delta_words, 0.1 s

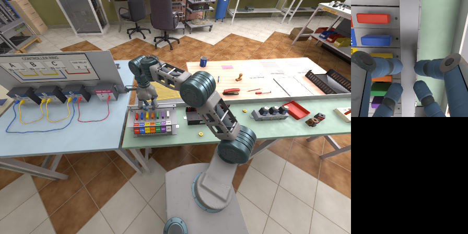R -156 562 497, 0 100 0, 64 0 77, 29, tips 0 -27 156, 22 0 157, 0 22 156, -28 0 156. Base. Camera 739, 0 81 59, 100 0 0

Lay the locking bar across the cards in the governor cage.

R left 1 down 4 away 2 close 15t500518492i472500485m500473485r528500486 B500500500
